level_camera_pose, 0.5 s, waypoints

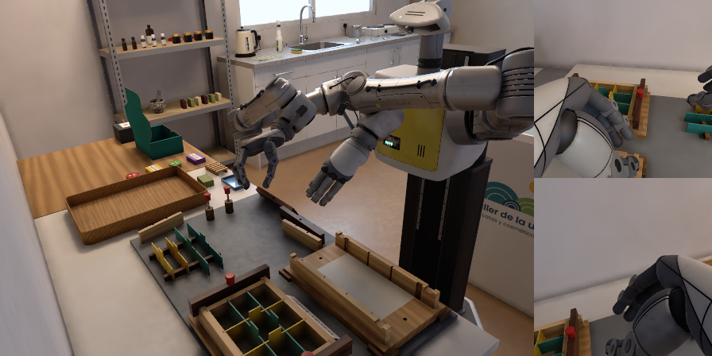R -51 424 860, -6 72 -69, -99 -11 -3, 29, tips 15 28 134, 25 73 135, 7 74 135, -11 74 132. L 91 444 834, -46 86 24, 46 0 89, 19, tips 16 -33 133, 25 -67 135, 6 -68 135, -11 -69 131. Base. Camera 1449, -3 43 90, 100 6 0
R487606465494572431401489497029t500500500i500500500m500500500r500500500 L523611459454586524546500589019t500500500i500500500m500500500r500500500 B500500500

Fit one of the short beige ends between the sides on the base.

R466606489475567430404494528029m500500499r500499500 L513624480471592527568500573017t500500501i500499501m501500501
